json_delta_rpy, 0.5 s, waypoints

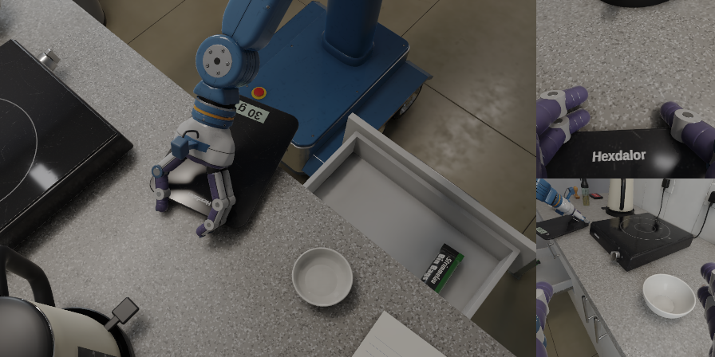R 602 -318 1126, 56 76 -33, 82 -55 14, 126, tips 0 -75 146, 12 74 147, -12 74 147. L 793 315 933, 72 23 -65, 23 -97 -10, 63, tips 0 40 145, 12 -41 146, -12 -40 146. Camera 920 618 1656, -32 -31 -90, -68 74 -2

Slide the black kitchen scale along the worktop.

{"right": {"position": {"x": 1.1, "y": 0.5, "z": -0.2}, "rotation": {"roll": 0.0, "pitch": 0.0, "yaw": -0.1}}, "left": {"position": {"x": -9.5, "y": -1.8, "z": 3.7}, "rotation": {"roll": 0.2, "pitch": 0.6, "yaw": 0.0}, "grip": 0.54, "thumb": {"thumb_x": 0.0, "thumb_y": 3.9, "thumb_z": 0.0}, "index": {"index_x": 0.0, "index_y": -0.5, "index_z": 0.0}, "middle": {"middle_x": 0.0, "middle_y": -1.4, "middle_z": 0.0}}}
